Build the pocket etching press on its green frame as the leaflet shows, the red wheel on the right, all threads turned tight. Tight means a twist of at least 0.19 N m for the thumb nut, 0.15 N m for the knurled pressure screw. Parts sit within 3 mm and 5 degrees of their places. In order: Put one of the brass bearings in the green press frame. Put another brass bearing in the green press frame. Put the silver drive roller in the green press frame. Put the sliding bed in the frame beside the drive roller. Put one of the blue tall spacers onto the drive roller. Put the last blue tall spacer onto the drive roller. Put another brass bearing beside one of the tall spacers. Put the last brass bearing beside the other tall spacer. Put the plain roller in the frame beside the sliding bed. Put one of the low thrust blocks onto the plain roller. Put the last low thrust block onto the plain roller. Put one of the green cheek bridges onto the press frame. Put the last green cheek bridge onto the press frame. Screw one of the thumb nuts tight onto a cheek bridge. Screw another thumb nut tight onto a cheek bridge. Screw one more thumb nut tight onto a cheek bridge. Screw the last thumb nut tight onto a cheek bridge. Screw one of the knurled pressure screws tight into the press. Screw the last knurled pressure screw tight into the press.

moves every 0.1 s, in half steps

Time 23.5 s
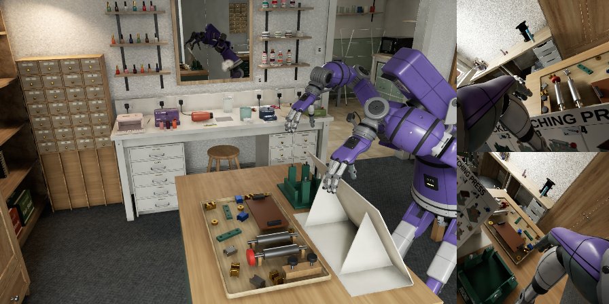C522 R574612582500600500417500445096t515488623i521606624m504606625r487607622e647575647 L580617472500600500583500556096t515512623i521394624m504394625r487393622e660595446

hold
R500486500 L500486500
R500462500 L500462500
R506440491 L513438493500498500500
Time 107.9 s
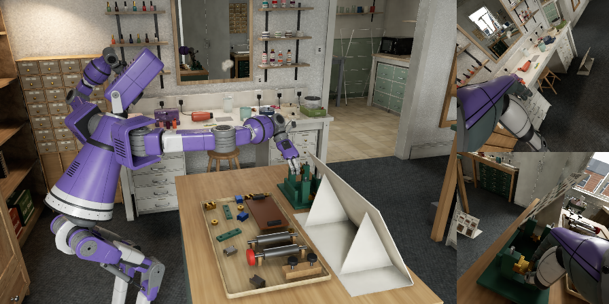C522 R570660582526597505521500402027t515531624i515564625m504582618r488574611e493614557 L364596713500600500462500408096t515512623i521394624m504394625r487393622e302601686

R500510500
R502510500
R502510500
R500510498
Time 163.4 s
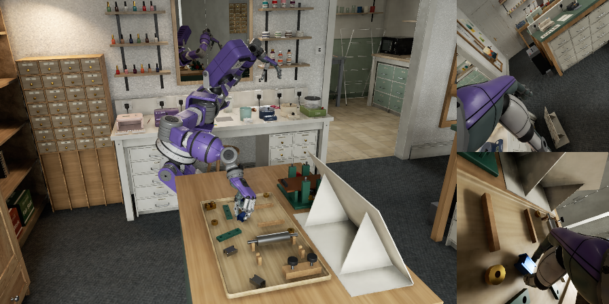C522 R509676520474592469576500435011t515529624i515567625m506544574r490540566e438611583 L565596789500600500403500476096t515512623i521394624m504394625r487393622e506600823

Rt503523492i504477492m500500497r500500498
Rt505537482i507464482r500500497
Rt505540479i507462479m500500497r500500497
Ri507461479m500500497r500500497
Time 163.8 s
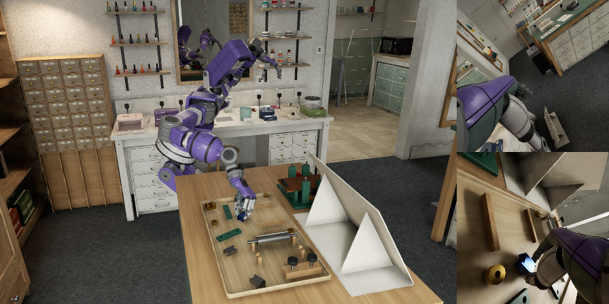C522 R509676520474592469576500435008t515532623i515565625m506544571r490540563e438611583 L565596789500600500403500476096t515512623i521394624m504394625r487393622e506600823

Rt505539480m500500497r500500497
Rm500500497r500500497
Rm500500497r500501497
hold
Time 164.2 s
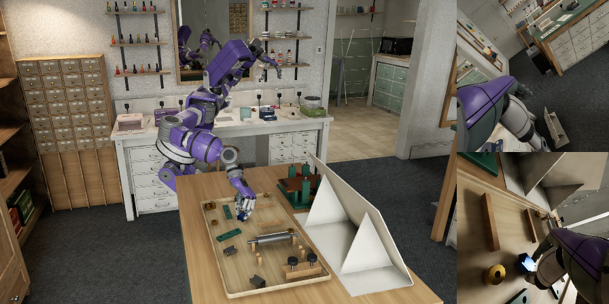C522 R509676520474592469576500435008t515532623i516565625m506544568r490540560e438611583 L565596789500600500403500476096t515512623i521394624m504394625r487393622e506600823

R500488500m500500497r500501497
R500468500
R512450510500504500500
R534440528500510500500m500501498r500501499
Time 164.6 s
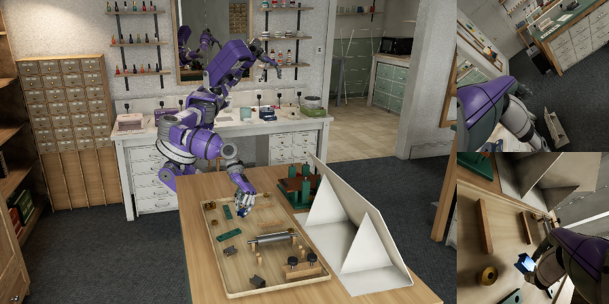C522 R510670521474592469575500434008t515532623i516565625m506544564r490541557e438610584 L565596789500600500403500476096t515512623i521394624m504394625r487393622e506600823

R556440544500516502500e538510484
R570448551500520502500
R578456554500524500500
R582458553500524500500
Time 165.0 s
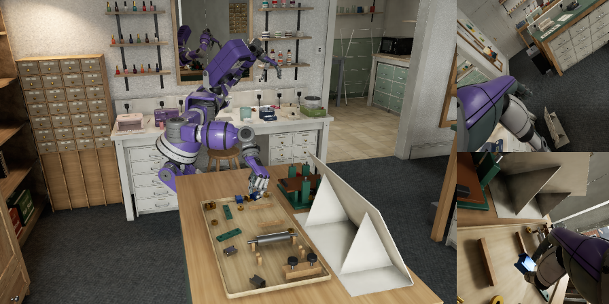C522 R523658532470592474565500424008t515532623i516565625m506545563r490542556e448612580 L565596789500600500403500476096t515512623i521394624m504394625r487393622e506600823

R585458548500524500500
R586458542500524500500
R591458539502524500500
R593460534502524500500
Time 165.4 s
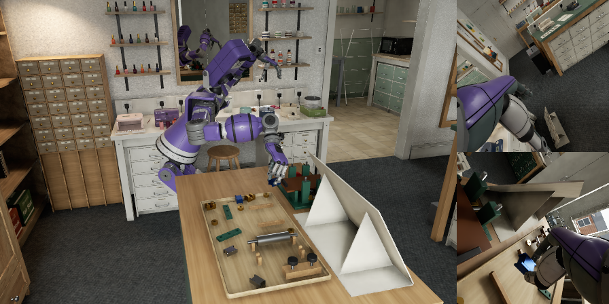C522 R542649541466592480550500414008t515532623i516565625m506545563r490542556e471613577 L565596789500600500403500476096t515512623i521394624m504394625r487393622e506600823

R594462530500524500500
R597464525498524500500
R602472518498524500500
R605482514500524500500
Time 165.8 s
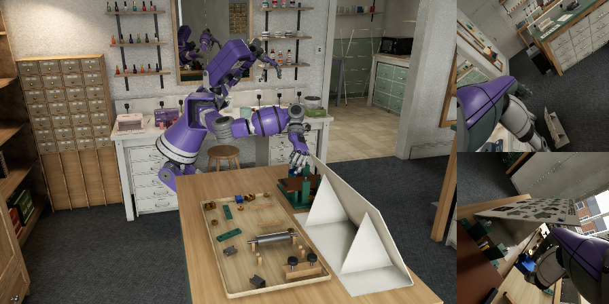C522 R563642547463592487534500406008t515532623i516565625m506545563r490542556e499612583 L565596789500600500403500476096t515512623i521394624m504394625r487393622e506600823

R592500512500520500500
R569524508498516498500
R543538501496510499500
R518542496e519508513
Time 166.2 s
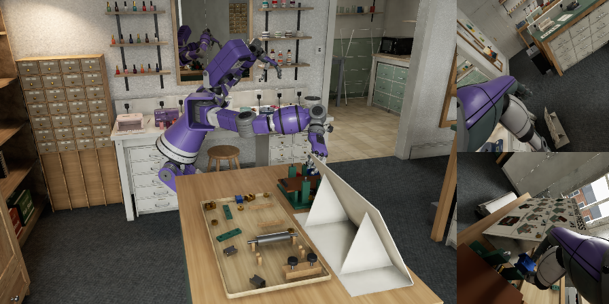C522 R578645549461592492521501402008t515532623i516565625m506545563r490542556e519612595 L565596789500600500403500476096t515512623i521394624m504394625r487393622e506600823

R504532497
hold
R500504498
hold
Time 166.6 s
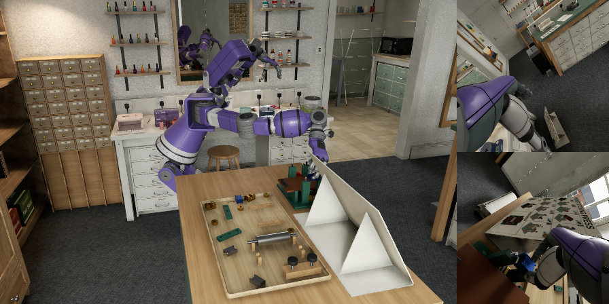C522 R579649549462592491521500402008t515532623i516565625m506545563r490542556e519613595 L565596789500600500403500476096t515512623i521394624m504394625r487393622e506600823

hold
R500500500500502500500
R498500498498504500500
R498502498
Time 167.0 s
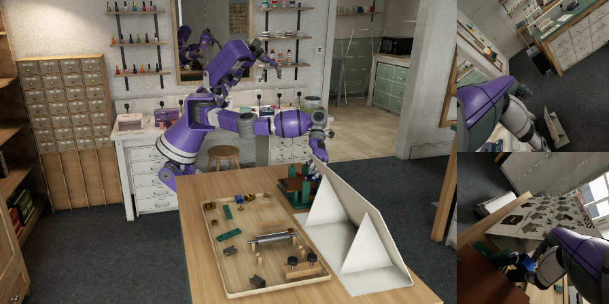C522 R579649549462592491520499402008t515532623i516565625m506545563r490542556e519613595 L565596789500600500403500476096t515512623i521394624m504394625r487393622e506600823

R498506498t507538480r500501500
R500508500
R500510500
R500510500
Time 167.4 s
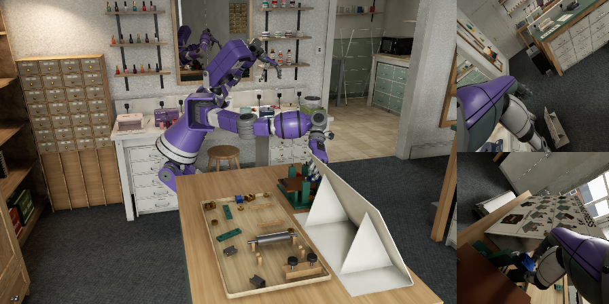C522 R578651548462592491520499402008t516532623i516565625m506545563r490543556e519614595 L565596789500600500403500476096t515512623i521394624m504394625r487393622e506600823

R500512500
R500512500
R500512500
R500510500
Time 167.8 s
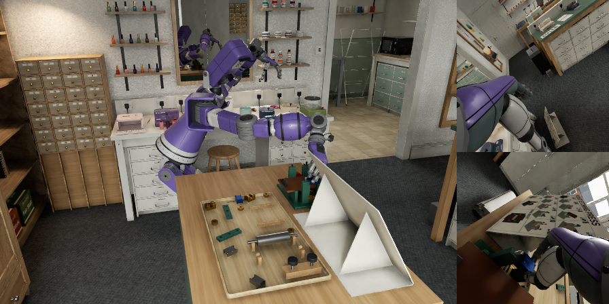C522 R578653548462592491520499402008t516532623i516565625m506545563r490543556e518615594 L565596789500600500403500476096t515512623i521394624m504394625r487393622e506600823

R500510500
R500510500
R500510500
R500510500500502500500
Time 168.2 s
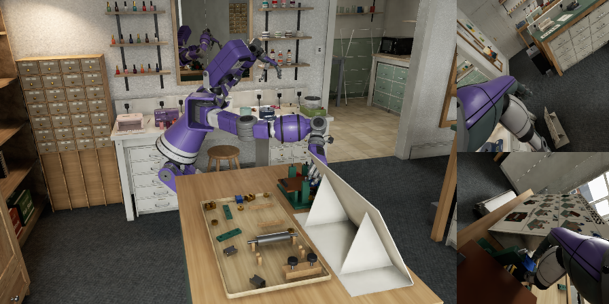C522 R578656549462592491520499402008t516532623i516565625m506545563r490543556e518616594 L565596789500600500403500476096t515512623i521394624m504394625r487393622e506600823

R500510500
R500512500
R500510498
R500510498
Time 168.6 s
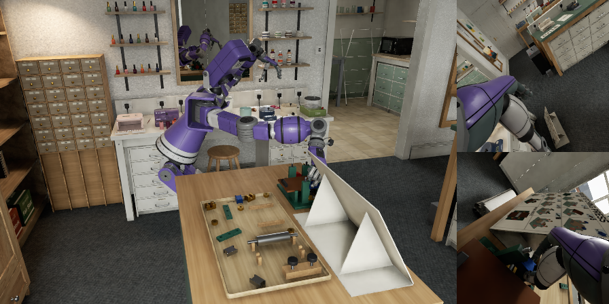C522 R578658548461592492519499402008t516532624i516565625m506545563r490543556e518617595 L565596789500600500403500476096t515512623i521394624m504394625r487393622e506600823

R500510500
R500510500
R500510500
R500512500
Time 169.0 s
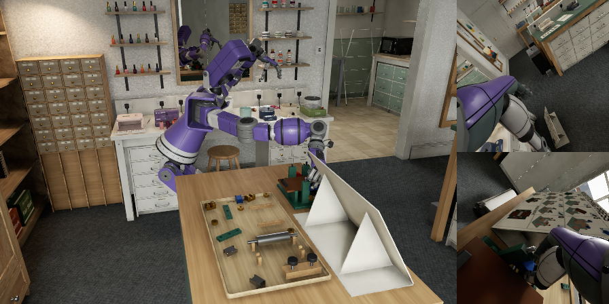C522 R578660549461592492519499402008t516532624i516565625m506545563r490543556e518618595 L565596789500600500403500476096t515512623i521394624m504394625r487393622e506600823

R500512500
R500510500
R500510500
R500508500
